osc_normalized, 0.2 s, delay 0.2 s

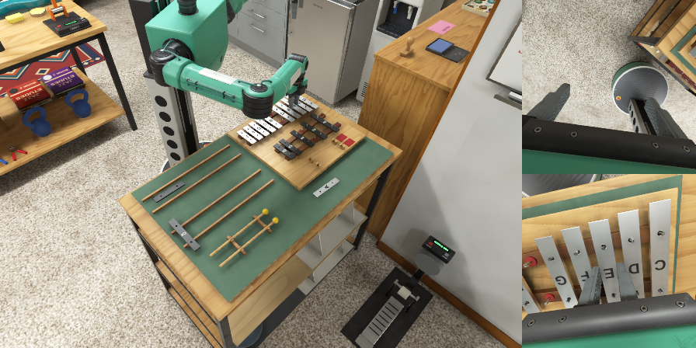R 504 29 59, -1 0 -100, 46 89 -1, 23. L 403 398 310, 0 0 -100, 0 -100 0, 110. Base. Camera 788 -1220 1054, -22 62 -76, 94 33 0

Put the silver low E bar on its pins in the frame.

[0.002, 0.005, -0.004, 0.000, 0.000, 0.000, 0.73, 0.000, 0.000, 0.000, 0.000, 0.000, 0.000, -1.00, 0.000, 0.000, 0.000]
